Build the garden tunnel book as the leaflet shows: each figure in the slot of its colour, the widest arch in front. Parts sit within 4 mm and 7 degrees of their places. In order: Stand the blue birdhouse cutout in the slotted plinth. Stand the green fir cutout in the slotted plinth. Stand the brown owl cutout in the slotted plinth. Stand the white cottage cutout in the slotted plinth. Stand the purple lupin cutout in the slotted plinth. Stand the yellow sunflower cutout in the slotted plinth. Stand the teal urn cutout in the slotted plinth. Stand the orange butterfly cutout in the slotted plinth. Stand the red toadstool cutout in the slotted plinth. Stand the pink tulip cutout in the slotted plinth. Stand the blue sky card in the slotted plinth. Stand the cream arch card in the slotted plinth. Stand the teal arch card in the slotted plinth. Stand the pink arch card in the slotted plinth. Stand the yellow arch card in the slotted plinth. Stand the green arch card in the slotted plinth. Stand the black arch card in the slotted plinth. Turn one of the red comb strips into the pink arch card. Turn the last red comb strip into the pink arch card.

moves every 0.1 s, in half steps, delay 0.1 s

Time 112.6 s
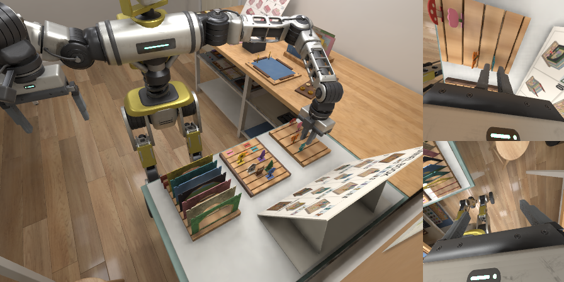C547 R413594347500600500407500462110e348541379 L593656393500600500549500413018e581582461

L498534500
L500542498
L500536500
L500524502
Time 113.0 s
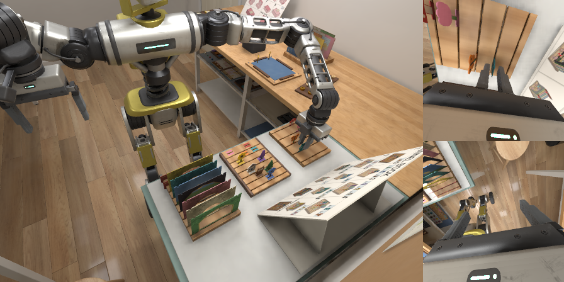C547 R413594347500600500407500462110e348541379 L592663393500600501549501413018e581583460

L500510500
L500504500
hold
L500500500498500500482
hold
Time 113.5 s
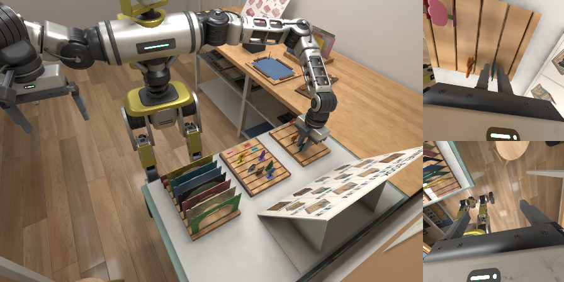C547 R413594347500600500407500462110e348541379 L592665393500600500549500413018e581584459

hold
hold
L500498500
L500484500
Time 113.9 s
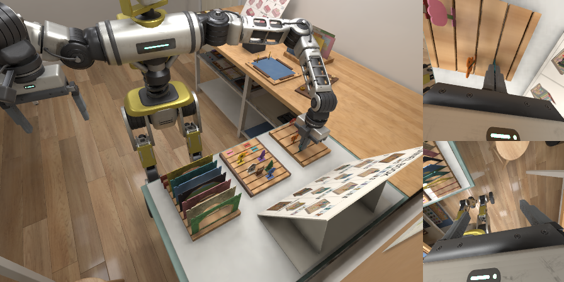C547 R413594347500600500407500462110e348541379 L592665393500600500549500413001e581584459

L498466500
L484446502
L464436500
L434450501
